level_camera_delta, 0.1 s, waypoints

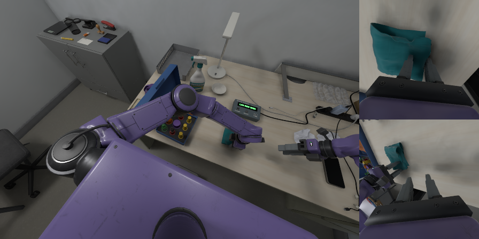R 501 577 141, -50 85 18, 80 53 -28, 34. L 308 683 207, 3 99 11, -31 11 -94, 33. Base. Head 25 62. Camera 698, 0 88 47, 100 0 0

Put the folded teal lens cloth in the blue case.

R499500500501500501500 L503500511513500495479 B500500500 E499500
